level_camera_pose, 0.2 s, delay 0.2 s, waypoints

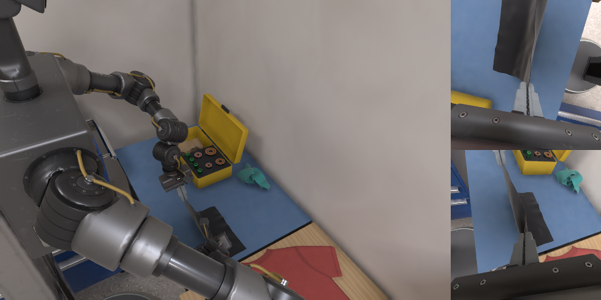R -16 931 624, -1 71 71, 86 -35 37, 2. L -129 933 817, 23 97 -8, -85 16 -49, 2. Base. Camera 1072, 2 65 76, 100 -3 0
R496733406499571571586465537002 L468733454523597492415516451002 B500500500

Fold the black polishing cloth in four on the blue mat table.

R491739403499571571586465537001 L462739451523597492414516451000
